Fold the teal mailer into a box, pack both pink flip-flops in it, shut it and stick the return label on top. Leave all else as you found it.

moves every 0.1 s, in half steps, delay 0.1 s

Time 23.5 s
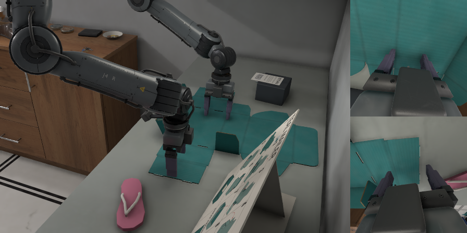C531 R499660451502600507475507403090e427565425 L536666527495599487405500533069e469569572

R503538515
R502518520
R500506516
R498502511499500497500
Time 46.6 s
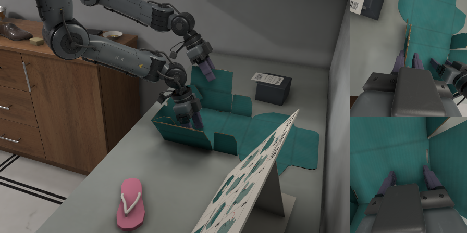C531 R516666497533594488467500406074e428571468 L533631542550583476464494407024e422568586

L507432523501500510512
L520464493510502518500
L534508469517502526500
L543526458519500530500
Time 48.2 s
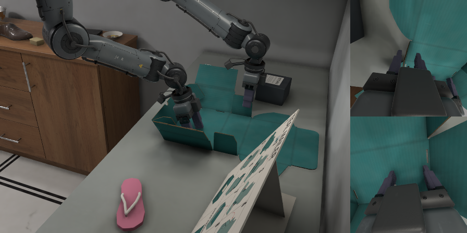C531 R516666497533594488467500406074e428571468 L563654529497600501464500407036e492557561

L496502502
L495502501500500500495
hold
hold
L496502502500500500495
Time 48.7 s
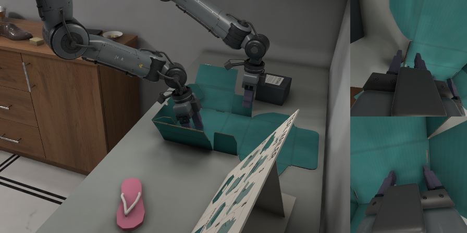C531 R516666497533594488467500406074e428571468 L563654529497600501464500407031e492557561

hold
L495502501500500500495
hold
L495502501502500501495
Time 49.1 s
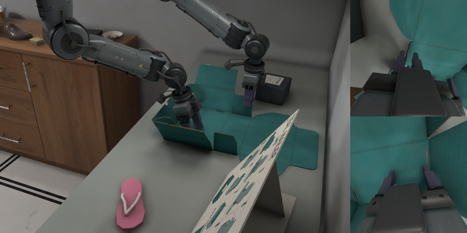C531 R516666497533594488467500406074e428571468 L564654529497600501464500407022e491557561

hold
L495502501499500502495
hold
L496502502500500500497
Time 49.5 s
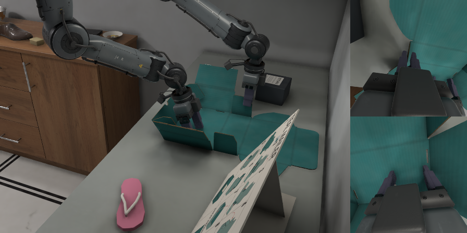C531 R516666497533594488467500406074e428571468 L563654529496600501464500407012e492557561

hold
L496502502500500500497
hold
L496504500
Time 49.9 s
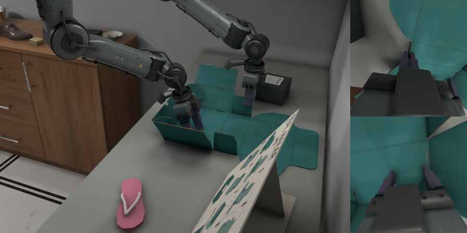C531 R516666497533594488467500406074e428571468 L564654529497600501464500407003e492557561

L495506501500500500497
hold
hold
L489500503500500500505
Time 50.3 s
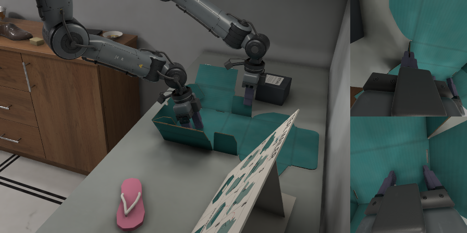C531 R516666497533594488467500406074e428571468 L563654529497600501464500407002e492557561

L480490507
L466482510
L455478513
L452480514495502492505
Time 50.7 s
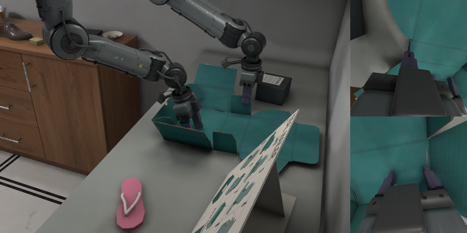C531 R516666497533594489468500405074e428571468 L560652530499600501465500406003e482563565

L452486514488502470500
L449492516482502455500
L447498515479502448500
L448506513479502446500
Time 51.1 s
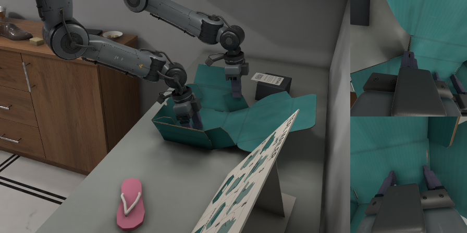C531 R516666497533594489468500405074e428571468 L552648534527596491465501406002e455571579

L448514513480502447500
L447522515487504467500
L444532516498504499500
L445540514507502520500
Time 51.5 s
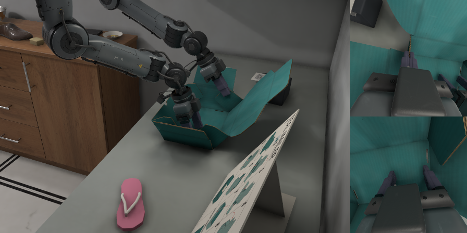C531 R516666497533594489468500405074e428571467 L544649537557580479465500406003e438571589

L445548514510502527500
L454544510509504524500
L472530504
L487518499
